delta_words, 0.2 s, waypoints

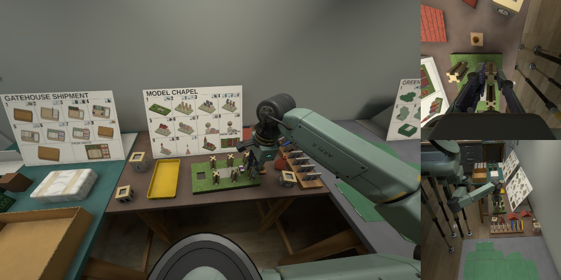R 161 427 305, 0 100 0, 14 0 -99, 21. Base. Head -5 43. Camera 1345, 0 68 73, 100 0 0

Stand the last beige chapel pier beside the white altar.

R down 2 tipaway 0 open 10 B500500500
